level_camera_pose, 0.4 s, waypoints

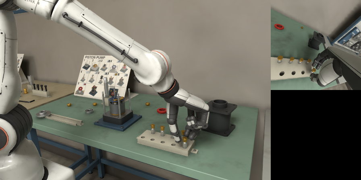R 147 361 655, 0 100 0, 88 0 48, 26, tips 21 42 177, 34 90 178, 9 90 178, -14 57 94, -30 56 85. Base. Camera 432, -2 28 96, 100 5 0
R537590414500600500588500548026t500500500i500500500m500500500r500500500l500500500 B500500500

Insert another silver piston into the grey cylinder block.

R537592414500600500588500548026t500499500
